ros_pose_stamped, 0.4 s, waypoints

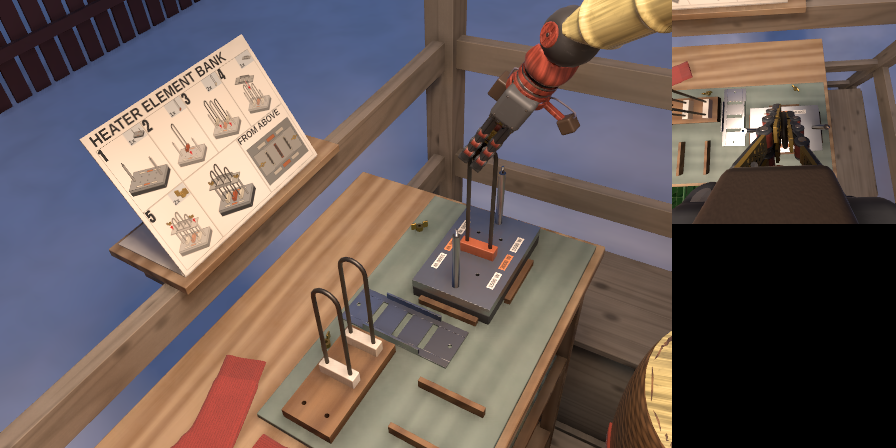R 489 -274 292, 47 -12 -87, -23 -97 1, 7. Camera 321 606 936, 35 -67 -66, -92 -37 -12
pose: {position: {x: 0.4886, y: -0.2738, z: 0.2917}, orientation: {x: 0.962, y: -0.113, z: 0.248, w: 0.032}}
gripper: {position: 0.0068}

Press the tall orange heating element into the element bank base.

pose: {position: {x: 0.4878, y: -0.2730, z: 0.2958}, orientation: {x: 0.964, y: -0.113, z: 0.238, w: 0.029}}
gripper: {position: 0.0000}
